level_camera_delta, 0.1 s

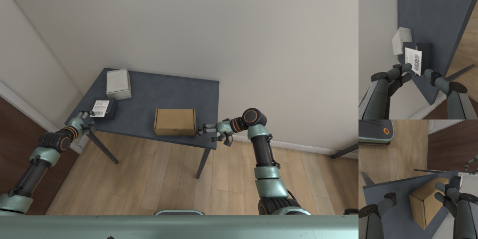R 121 648 353, -70 71 6, -71 -71 6, 68, tips 0 -43 145, 12 42 146, -12 42 147. L -436 630 441, 1 56 83, -1 83 -56, 26, tips 0 22 146, 12 -21 147, -12 -21 147. Base. Head 0 55. Camera 1523, 0 82 57, 100 0 0

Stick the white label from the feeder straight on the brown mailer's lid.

R500500500500500500500t500500500i500500500m500500500 L500502502500500500501t500499500i500500500m500501500 E500500
